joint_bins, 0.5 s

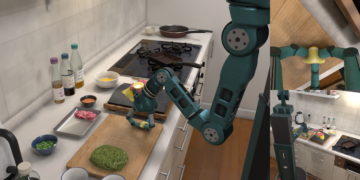R joints 42 0 129 22 -94 153, 346 -185 21, 0 0 -100, -99 12 0, 22, tips 0 -26 135, 15 8 136, -13 8 135. Torso joints 671. Base. Camera 435 774 681, -5 -89 -45, -100 5 0

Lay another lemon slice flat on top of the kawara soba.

128 151 151 131 86 145 18 128 126 130 132 129 130 125 130 130 128 128 128 128
